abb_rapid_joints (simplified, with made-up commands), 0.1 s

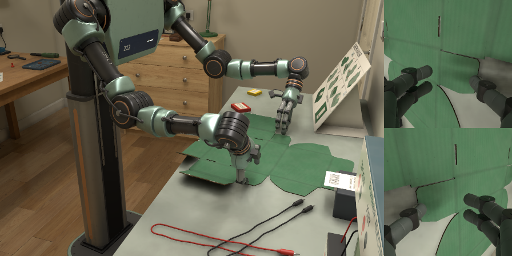R joints 40 9 59 47 -100 -88, 613 -168 42, 0 64 -77, 1 77 64, 48, tips 0 -37 147, 12 28 146, -12 28 147. L joints 39 9 59 47 -99 -88, 612 165 41, 0 -64 -77, 0 77 -64, 48, tips 0 37 146, 12 -28 147, -12 -28 146. Torso joints 732. Base. Camera 925 -1102 601, -43 81 -41, 88 47 0
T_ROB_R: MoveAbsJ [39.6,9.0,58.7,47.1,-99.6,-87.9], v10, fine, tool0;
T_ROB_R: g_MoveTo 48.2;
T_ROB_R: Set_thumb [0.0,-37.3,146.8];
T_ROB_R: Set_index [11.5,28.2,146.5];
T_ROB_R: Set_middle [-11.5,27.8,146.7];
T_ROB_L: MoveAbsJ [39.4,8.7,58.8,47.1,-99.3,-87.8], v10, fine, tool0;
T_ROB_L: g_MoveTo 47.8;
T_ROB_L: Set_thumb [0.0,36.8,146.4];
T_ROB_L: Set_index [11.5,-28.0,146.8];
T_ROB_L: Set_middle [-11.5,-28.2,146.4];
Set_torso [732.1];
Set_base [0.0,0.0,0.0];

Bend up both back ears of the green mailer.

T_ROB_R: MoveAbsJ [39.5,8.3,63.0,48.4,-102.1,-84.5], v200, fine, tool0;
T_ROB_R: g_MoveTo 34.3;
T_ROB_R: Set_thumb [0.0,-27.7,146.2];
T_ROB_R: Set_index [11.5,28.2,146.4];
T_ROB_R: Set_middle [-11.5,27.5,146.7];
T_ROB_L: MoveAbsJ [39.4,7.9,62.7,48.2,-101.6,-84.7], v200, fine, tool0;
T_ROB_L: g_MoveTo 36.1;
T_ROB_L: Set_thumb [0.0,29.2,145.7];
T_ROB_L: Set_index [11.5,-28.4,146.5];
T_ROB_L: Set_middle [-11.5,-28.9,147.2];
Set_base [0.1,-0.1,0.0];
